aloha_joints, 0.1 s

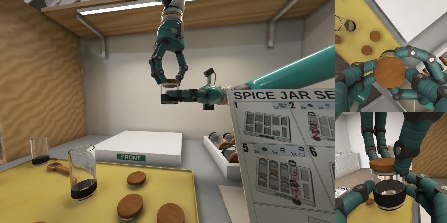R joints 103 77 -93 99 25 50 149, 517 -73 261, 0 100 1, 100 0 0, 44, tips 0 -34 145, 12 27 147, -12 27 146. L joints 148 27 -100 62 -51 90 1, 515 -68 303, 0 3 -100, 50 -86 -3, 43, tips 0 29 145, 12 -30 146, -12 -31 146. Torso joints 394. Base. Camera 188 -13 236, 99 -14 -8, -14 -99 0
[2.591, 0.464, -1.752, 1.082, -0.892, 1.571, 0.020, 0.34, 0.000, 0.029, 0.145, 0.012, -0.030, 0.146, -0.012, -0.031, 0.146, 1.793, 1.349, -1.617, 1.732, 0.430, 0.880, 2.606, 0.35, 0.000, -0.034, 0.145, 0.012, 0.027, 0.147, -0.012, 0.027, 0.146, 0.394, 0.000, 0.000, 0.000]

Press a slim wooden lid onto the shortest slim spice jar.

[2.572, 0.470, -1.759, 1.120, -0.905, 1.538, 0.037, 0.22, 0.000, -0.008, 0.126, 0.012, 0.002, 0.135, -0.012, 0.002, 0.134, 1.797, 1.350, -1.614, 1.734, 0.433, 0.880, 2.608, 0.24, 0.000, 0.005, 0.128, 0.012, -0.006, 0.133, -0.012, -0.006, 0.133, 0.394, 0.000, 0.000, 0.000]
